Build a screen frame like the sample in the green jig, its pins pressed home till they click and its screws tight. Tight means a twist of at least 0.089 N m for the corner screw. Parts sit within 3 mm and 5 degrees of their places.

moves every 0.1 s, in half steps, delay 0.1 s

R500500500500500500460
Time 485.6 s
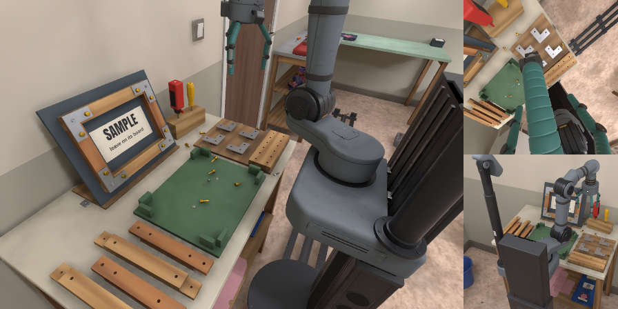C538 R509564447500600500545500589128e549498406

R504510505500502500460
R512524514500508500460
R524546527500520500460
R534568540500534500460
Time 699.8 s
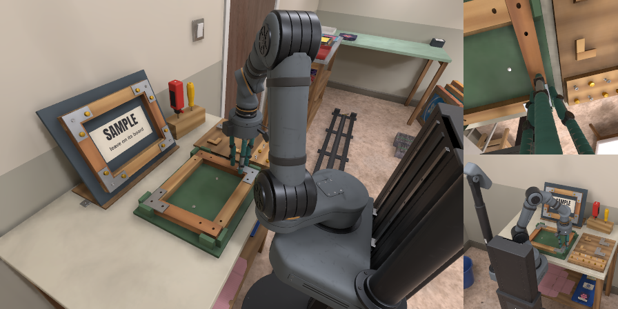C538 R512634409500600500495500600041e523524364

R500498500
R501482502
R501464513
R501462545
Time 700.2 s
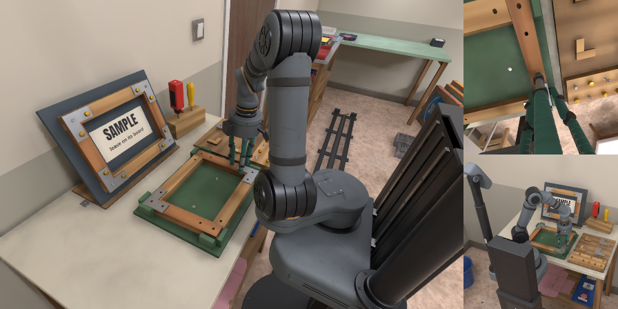C538 R512632409500600500495500600044e523523363

R505470578
R506484602
R506496608
R506500608
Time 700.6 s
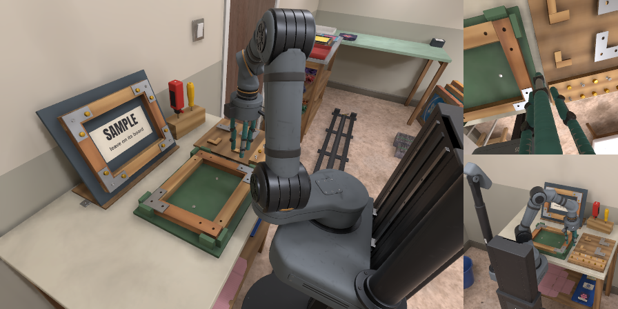C538 R513625424500600500495500600044e522524373

R506500608
R506502608
R507504605
R506510602
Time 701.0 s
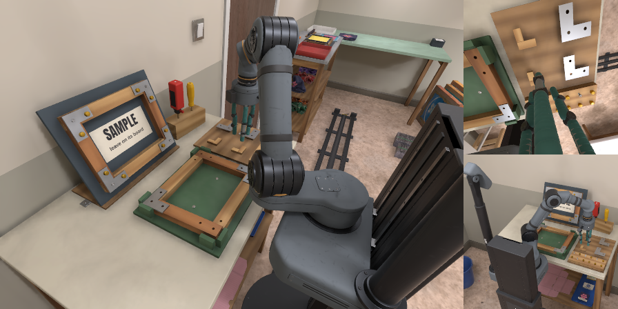C538 R515625448500600499495501600044e522531394

R506516593e504544576
R504526566
R501532539
R500526515
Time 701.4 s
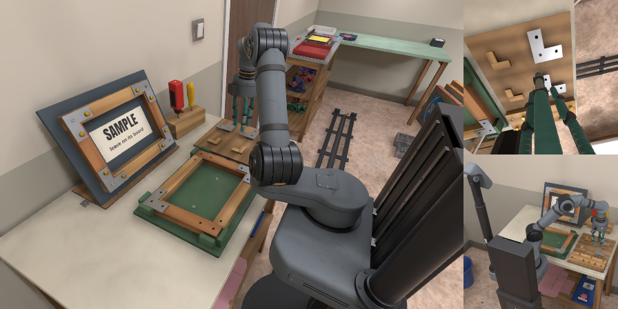C538 R516629467500600499495501600044e522540412

R500516504
R500508500
hold
hold
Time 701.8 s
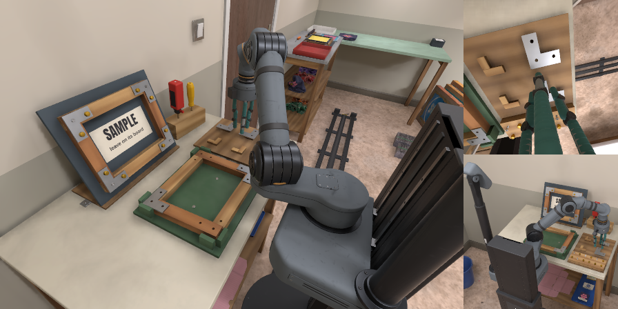C538 R516633469500600500495500600044e522542414

hold
hold
R500512500
R500522500500498500500
R500522500
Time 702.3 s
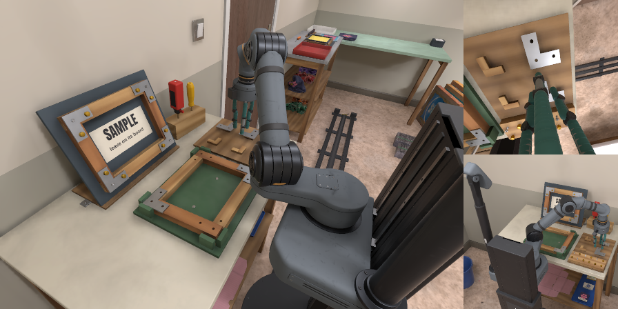C538 R516634469500600500495500600044e522542414

R500514500502500499486
R502508499
R500504500500500500500
R500502500
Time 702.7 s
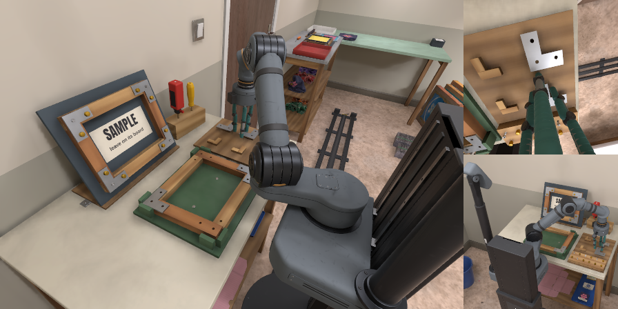C538 R516637469500600500495500600040e522544414

hold
hold
R500502500500500500493
R500502500500500500504
hold
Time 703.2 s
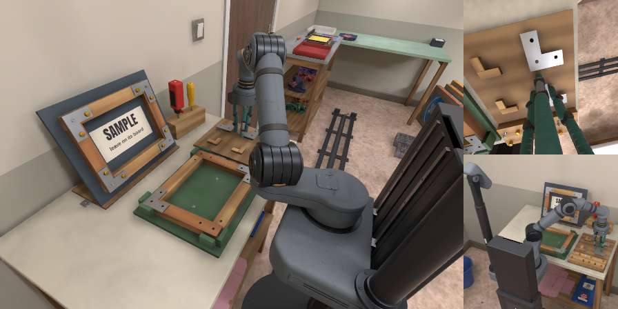C538 R516637469500600500494500600036e522544414

hold
R500482500
R498460494
R492446471
R484444442
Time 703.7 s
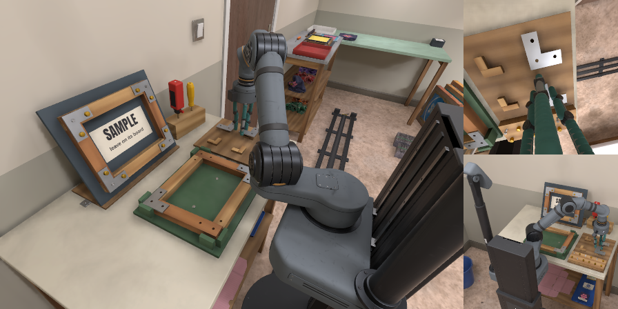C538 R516633469500600500495500600036e522542413

R476460417
R471480404
R471494399
R471498399
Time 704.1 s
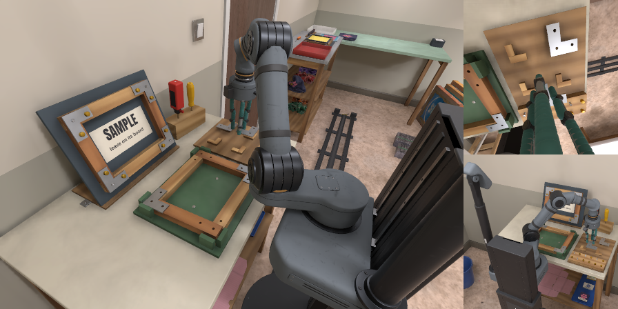C538 R511625453500600501494499600036e520533397

R472498401
R474498401
R473498399
R472498401
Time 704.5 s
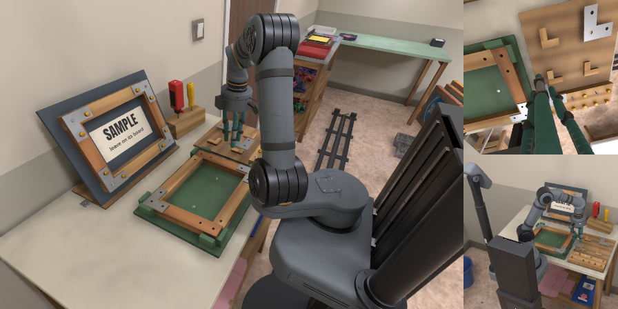C538 R505625430500600501494499600036e519526378

R472500401
R472500401
R472498401
R472498401
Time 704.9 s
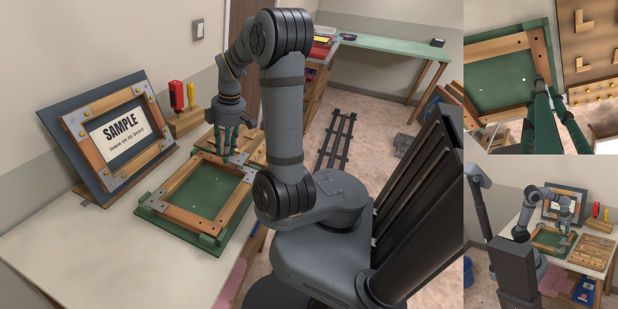C538 R498625408500600501494499600036e519522360

R472500401
R472500401
R472498401
R472498401
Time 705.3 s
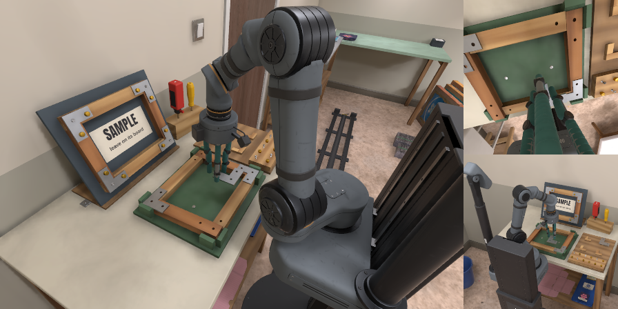C538 R492625386500600501494499600036e521520345

R472500403
R472500403
R474502407e510506457
R475508415
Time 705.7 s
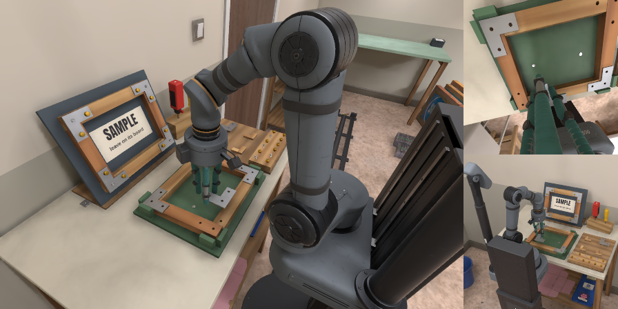C538 R486624364500600501495499600036e525519333

R484514435
R488520462
R493520483
R498514494
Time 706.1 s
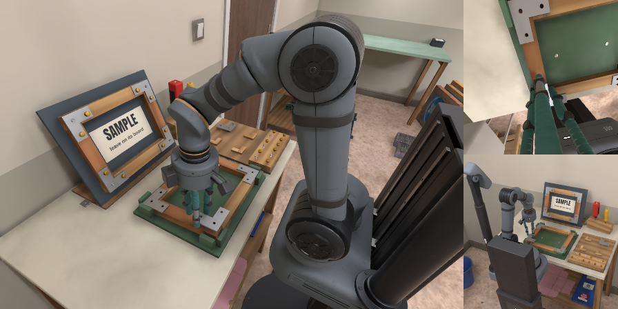C538 R482628349500600501494499600036e525520327

R500506500
R501502502
hold
R500500500
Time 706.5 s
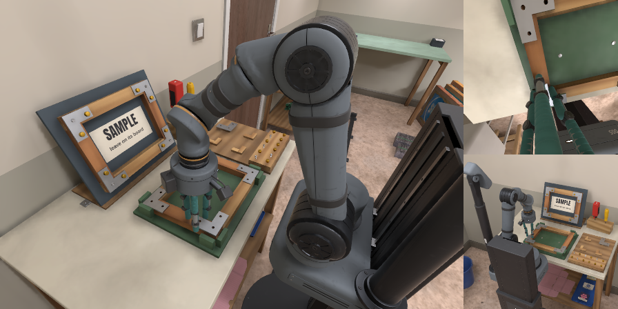C538 R481630349500600500494500600036e524521328

hold
hold
R501506502
R499512503
R499514503500502500500
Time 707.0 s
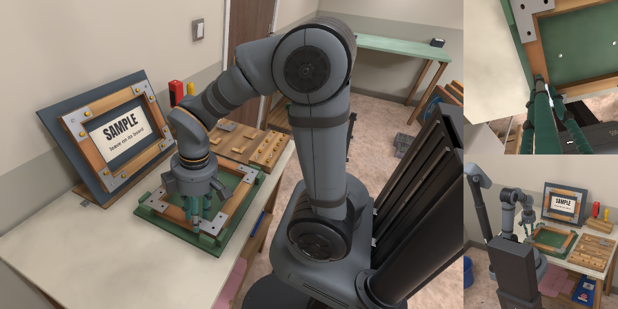C538 R481631349500600500494500600036e523521328

R500516500
R499518498
R501518497
R501518497
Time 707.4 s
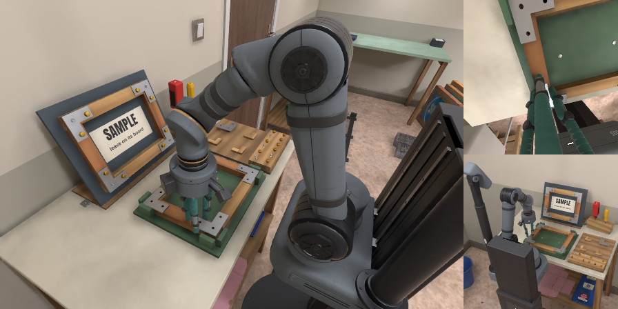C538 R481631349501600501495499600036e522521328

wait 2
R501510497
R502502499
R500500500
R500502500
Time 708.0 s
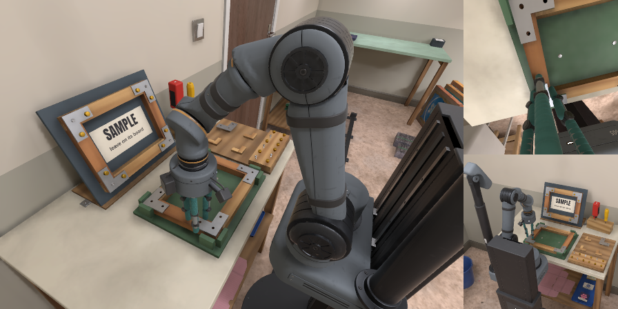C538 R481631349500600501495499600036e523521328

R500512500
R501522497
R501524497
hold
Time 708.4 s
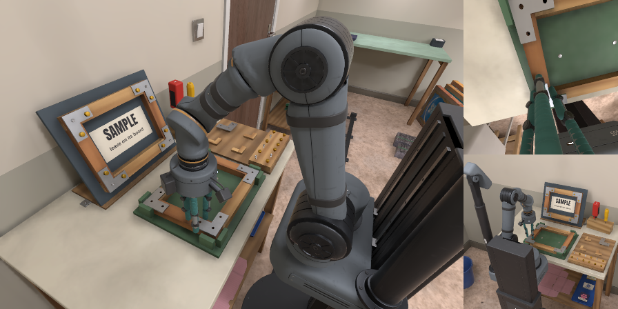C538 R481631349501600501495499600036e522521328

hold
R499512498
R499502498
R499500498
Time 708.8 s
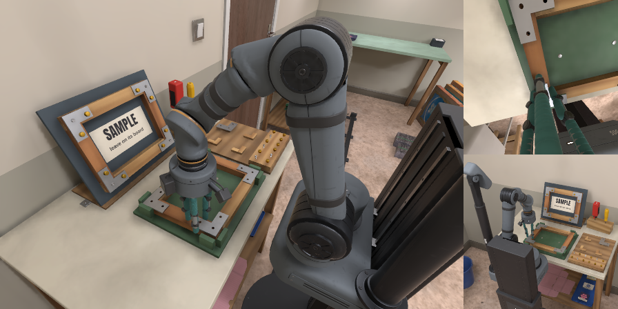C538 R481631349501600501495499600036e522521328

R499502498
R499512498
R499522498
R499522498
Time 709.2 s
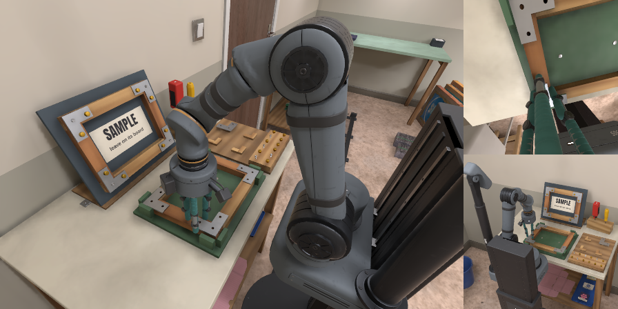C538 R481631349501600501495499600036e522521328

R501522497
hold
hold
R499512498
R498502496
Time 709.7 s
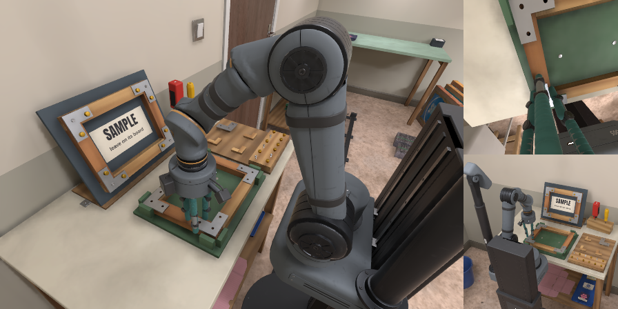C538 R481631349501600501495499600036e522521328

R498500496
R499502498
R499512498
R499522498
